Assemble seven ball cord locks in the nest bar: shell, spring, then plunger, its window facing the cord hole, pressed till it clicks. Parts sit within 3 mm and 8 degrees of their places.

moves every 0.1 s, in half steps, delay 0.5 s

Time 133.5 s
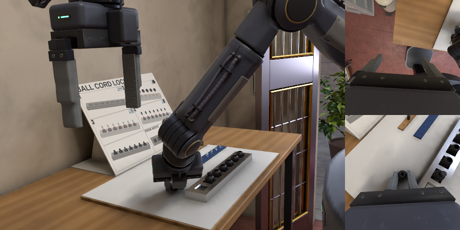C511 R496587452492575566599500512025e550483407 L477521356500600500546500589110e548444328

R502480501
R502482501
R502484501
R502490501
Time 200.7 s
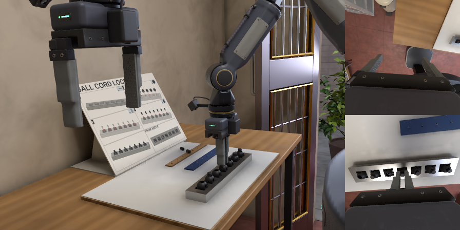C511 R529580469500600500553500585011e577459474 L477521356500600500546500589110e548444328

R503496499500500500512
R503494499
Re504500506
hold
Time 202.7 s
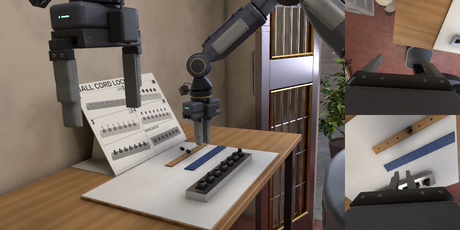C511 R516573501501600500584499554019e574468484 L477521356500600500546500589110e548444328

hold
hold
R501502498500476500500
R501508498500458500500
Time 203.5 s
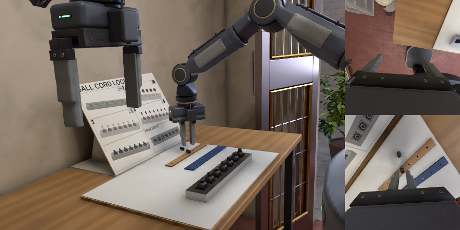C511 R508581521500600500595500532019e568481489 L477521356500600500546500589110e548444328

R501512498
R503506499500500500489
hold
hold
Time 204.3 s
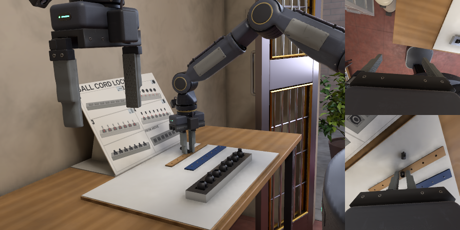C511 R508588521500600500586500551019e566485491 L477521356500600500546500589110e548444328

R500498500500500500497
R503500499500500500497
R503498499500500500497
R503498499500500500497
R500498500499500502504
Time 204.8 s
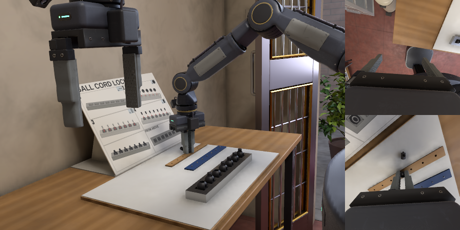C511 R508588521500600500586500551011e566485491 L477521356500600500546500589110e548444328

hold
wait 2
R503468499
R504438495
R514424482502508501500e528448485
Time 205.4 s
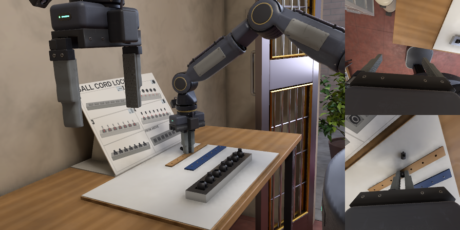C511 R508588521500600500586500551011e567485492 L477521356500600500546500589110e548444328

R531434463501520498500
R547458439500532500500
R559486425500540500500
R568498415500544500500
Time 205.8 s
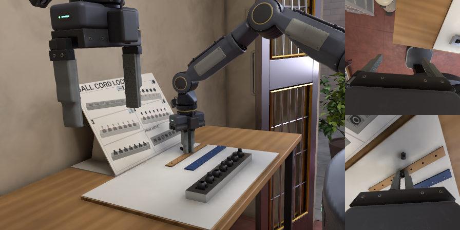C511 R508584521500600500586500551011e568482491 L477521357500600500546500589110e548444328

R564506418498544499500
R554538432498536499500
R540570451498526499500
R524570473498514499500
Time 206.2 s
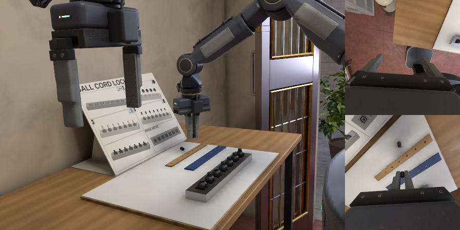C511 R515573512499600501593500537011e576468484 L477521356500600500546500589110e548444328

R508544490500506500500
R503526499
R502518501
R502512501
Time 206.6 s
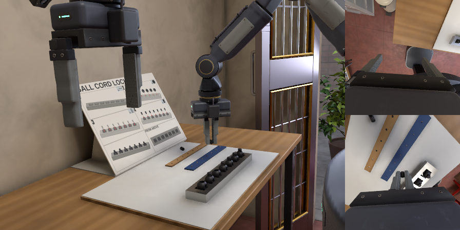C511 R527578497500600500600500509011e577463479 L477521356500600500546500589110e548444328

R502504501500500500510
R503500499500500500508
hold
hold
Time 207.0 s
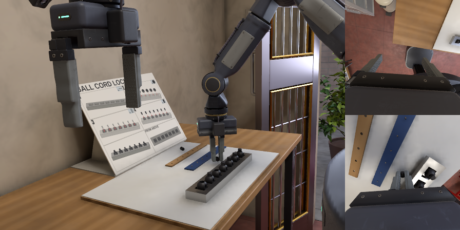C511 R529588494500600500600500504011e573466480 L477521356500600500546500589110e548444328

R500496500
R500480500
R500464500497500501500
R503468499485500500500
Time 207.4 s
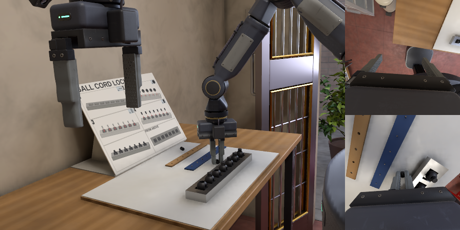C511 R529589494500600500600500504021e573467480 L477521356500600500546500589110e548444328

R503482499468500498503
R502490501448500496500
R502488501430500497500
R503486499423500498500
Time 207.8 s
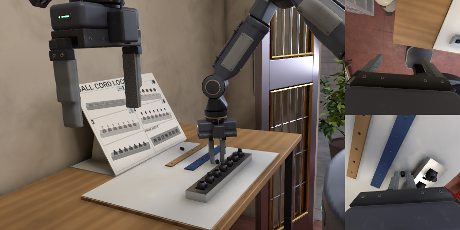C511 R529587495500600500600500505019e575465479 L477521356500600500546500589110e548444328

R503484499425500499500
R501488498436500497500
R501492498453500498500
R502496496474500500500
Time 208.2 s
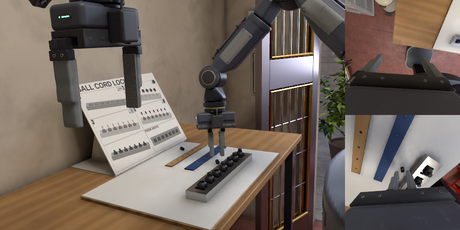C511 R529583494502596473600499505022e580473493 L477521356500600500546500589110e548444328

hold
R501498498498500499500
hold
hold
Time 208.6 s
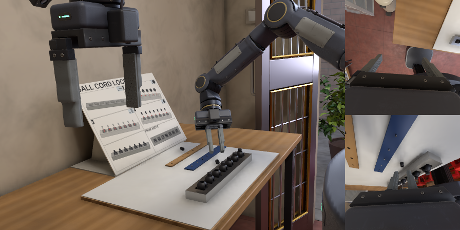C511 R529580495503572431600500505022e580491505 L477521357500600500546500589110e548444328

R503516499
R503532499
R503538499
R503528499
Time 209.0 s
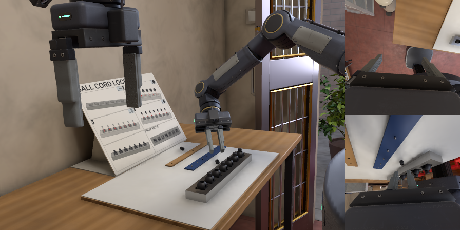C511 R529580495503567426600500505022e580493505 L477521357500600500546500589110e548444328

R503516499
R503508499
hold
hold
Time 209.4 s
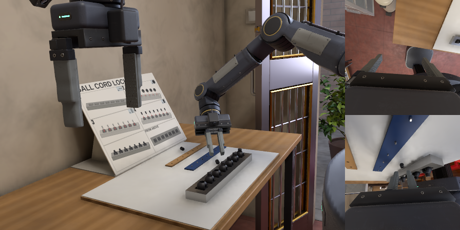C511 R529584495504567426600500505022e579496506 L477521357500600500546500589110e548444328

R501500498500500500486
hold
hold
hold
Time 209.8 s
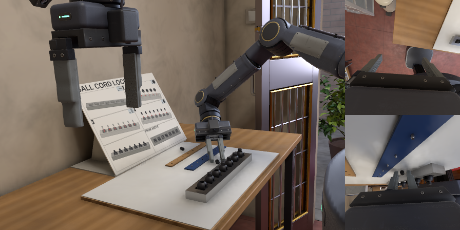C511 R529587495504567426600500505022e579498507 L477521357500600500546500589110e548444328

hold
hold
R500500500500500500497
R500500500500500500497
R500500500502500501497
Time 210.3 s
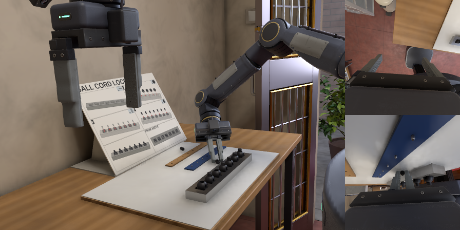C511 R529587495504567426600500505011e579498507 L477521357500600500546500589110e548444328

R503500499502500501497
R503500499502500501497
R503500499500500500497
R503494499500500500497
R501468498500500500497e511484500
